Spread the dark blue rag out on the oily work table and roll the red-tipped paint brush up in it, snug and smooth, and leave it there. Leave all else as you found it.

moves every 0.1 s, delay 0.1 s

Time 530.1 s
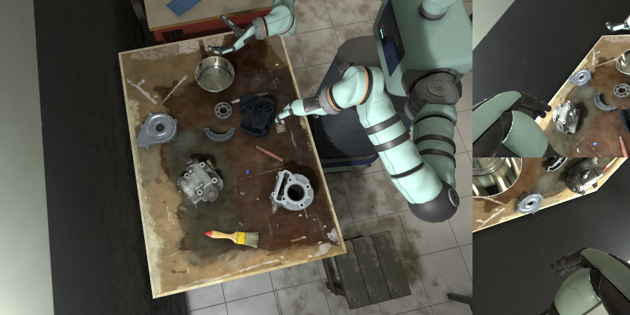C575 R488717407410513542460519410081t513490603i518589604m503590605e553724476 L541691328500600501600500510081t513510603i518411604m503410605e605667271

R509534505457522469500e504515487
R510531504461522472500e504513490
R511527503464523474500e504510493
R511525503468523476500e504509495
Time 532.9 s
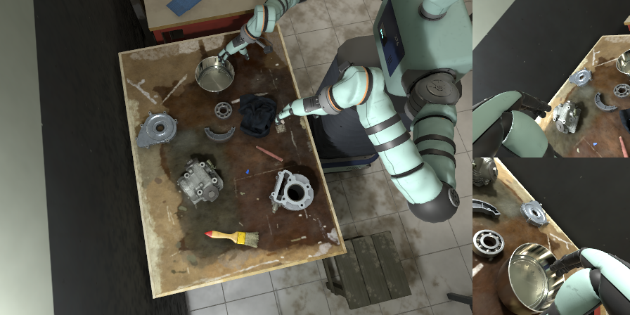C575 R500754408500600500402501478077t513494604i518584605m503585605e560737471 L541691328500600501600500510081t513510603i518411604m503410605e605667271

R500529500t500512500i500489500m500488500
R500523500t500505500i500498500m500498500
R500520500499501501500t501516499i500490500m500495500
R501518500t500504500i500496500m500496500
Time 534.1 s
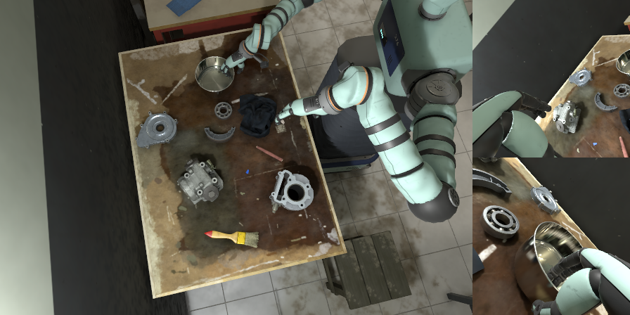C575 R499774408500600500402500479027t513520604i518558605m504562605e566744472 L540691328500600501600500510081t513510603i518411604m503410605e605667271

Rt500503500i500496500m500495500
Rt500504500i500496500m500495500
Rt500504500i500495500m500495500
Rt500504500i500495500m500495500
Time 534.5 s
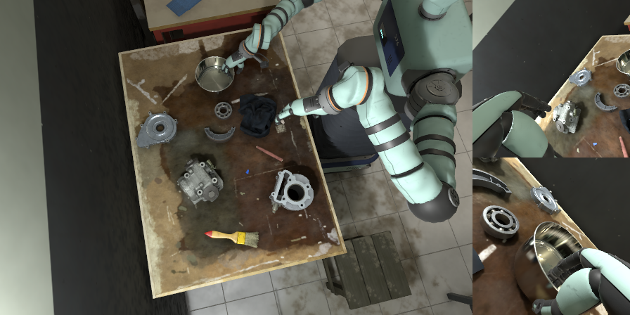C575 R499774408500600500402500479018t513524604i518553605m504556605e566744472 L540691328500600501600500510081t513510603i518411604m503410605e605667271

Rt500504500i500495500m500495500
Rt500504500i500495500m500495500
Rt500504500i500499500m500495500
Rt500505500i500500499m500495500
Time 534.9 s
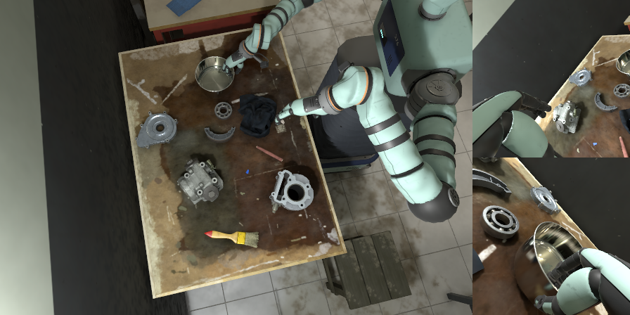C575 R499774408500600500402500479008t513529605i518548606m504550605e566744472 L540691328500600501600500510081t513510603i518411604m503410605e605667271

Rt500505500m500495500
Rt500505500i500501500m500501500
Rt500505500
Rt501510496i500494498m500495497
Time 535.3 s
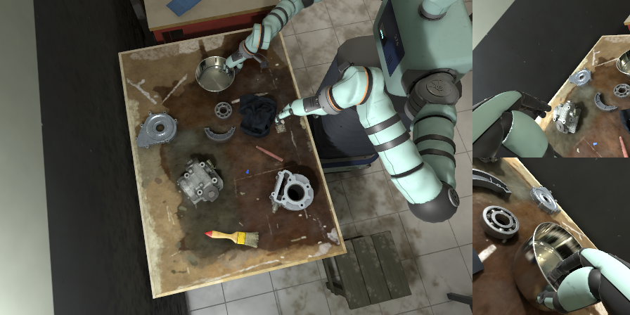C575 R499774408500600500402500479003t513533605i518549605m504548606e566744472 L541691328500600501600500510081t513510603i518411604m503410605e605667271

Rt502519491i499488495m500491496
Rt503524487i499484493m500488495
hold
hold
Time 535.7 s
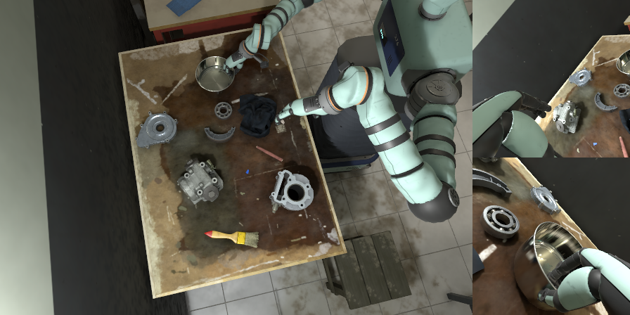C575 R499774408500600500402500479000t513536604i518546604m502547605e566744472 L540691328500600501600500510081t513510603i518411604m503410605e605667271

Rm502490495
R500498500i498487494
R491497498
R481496496
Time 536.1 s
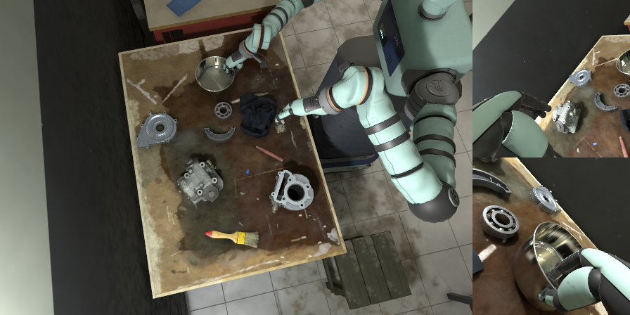C575 R498774407500600500402500479000t514535604i519546604m503546605e565743471 L541691328500600501600500510081t513510603i518411604m503410605e605667271

R476496495
R475497495
R476497495
R478498495
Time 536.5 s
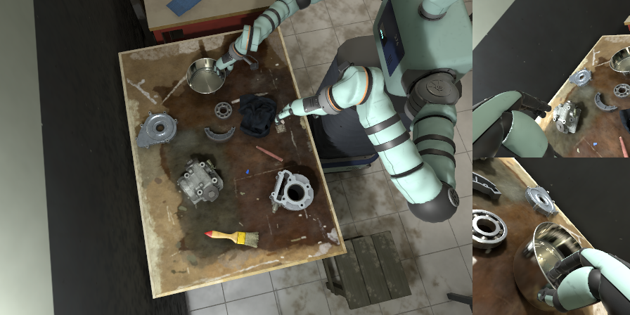C575 R487774405500600500402500479000t514535604i520546604m504546605e559738465 L540691328500600501600500510081t513510603i518411604m503410605e605667271

R481499496
R484499497
R491498498
R498498500
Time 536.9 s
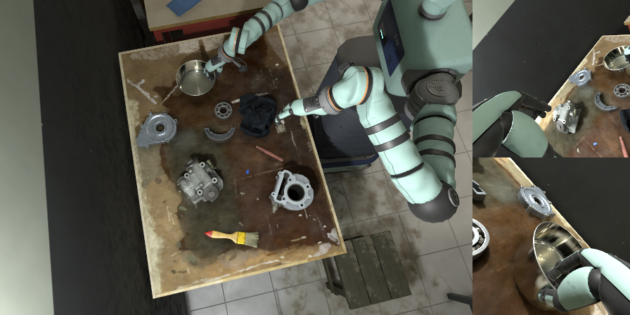C575 R479774403500600500402500479000t514535604i520546604m504546605e556734460 L540691328500600501600500510081t513510603i518411604m503410605e605667271

hold
hold
Rt500512495i498493497m500495498 L497509509500502500500t500498501i500501501m500501500
R501498501t500499500i500499500m500499500 L493521517500503500500t500491503i500506502m500503501
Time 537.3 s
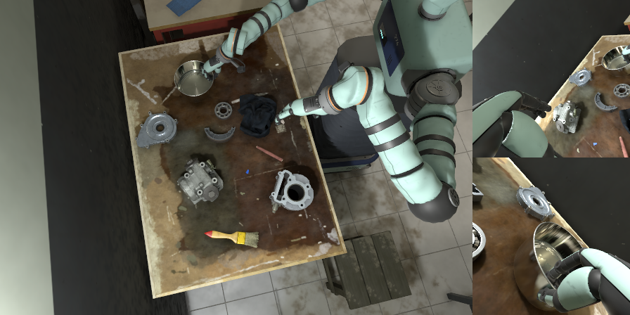C575 R479774403500600500402500479000t514535604i520546604m504546605e556734460 L540692328500600501600500510081t513510603i518411604m503410605e604668271

Ri500501500m500501500 L492525520500504500500t500499500i500502501m500501500
L492524520500504500500t500489502i500508502m500506500
Rt500501500i500501500 L493523520500504501500t500499500i500499500m500501500
L493524520500504501500t500498500i500501499m500504500
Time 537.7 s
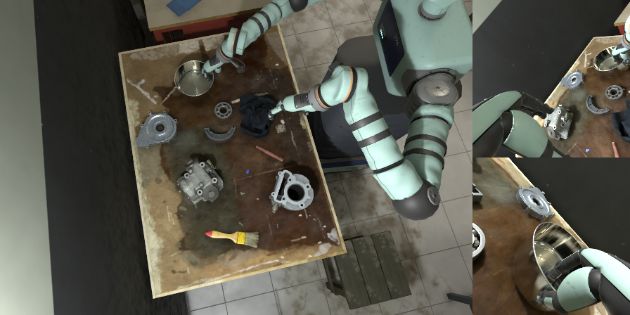C575 R479774403500600500402500479002t514532605i520547605m504548605e556734460 L536703336500600500600500504074t513503605i518419607m504415605e595673273

Rt500494500i501506500m500506500 L492524520500504500500i500498498
R501495501t499486499i500512500m500511499 L492524519500505500500t500499500i500499499m500504500
R502477501i499511500 L492524519500505500500t500499499m500504499
R504459502499500500500t499498500i498501501m500501500e492487506 L492524519500504501500t500499499i500497498m500504500
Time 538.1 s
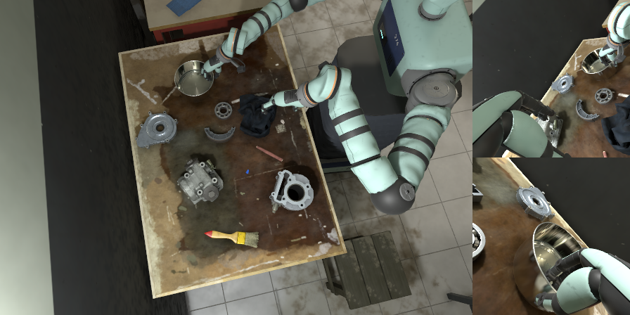C575 R479772403500600500402500479018t514524604i520556605m504555605e556733460 L532715344500600500600500497070t513502605i518421607m504418605e587680277

R509460506495499498500t499498500i498502500m500502500 L493524519500504501500t500498499i500492498m500503500
R514470511489498496500t500497500i499503500m500503500 L493523519500504500500t500493501i500499500m500503500
R518479514485498495500t500496500i500503500m500504500 L492524520500504500500t500499500i500496499
R521485516483498494500 L492524520500504501500t500497500i500503499m500504500
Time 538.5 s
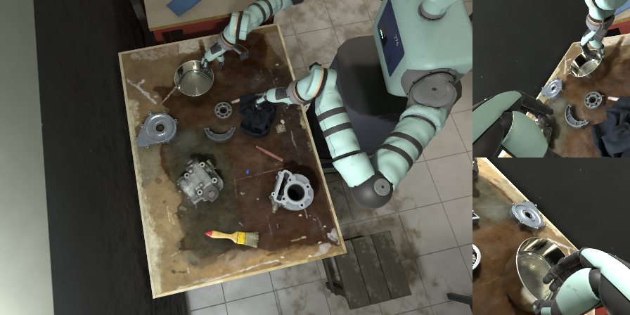C575 R483757406503599488403500477026t513520604i518559605m504559605e556733469 L529726353501600500600499491065t513498605i517417606m504422605e579688282

R522488517482498493500t500498500i500502500m500502500 L492524519500504501500i500507499
R523489517482498493500t500497500m500503500 L493524519501504501500t500497500i500508499m500504500
R524489516482498494500i500502500 L492524519501504501500t500496500i500499500m500502500
R523490516482498494500i500502500m500502500 L492524518500504500500t500485499i500504501m500506499
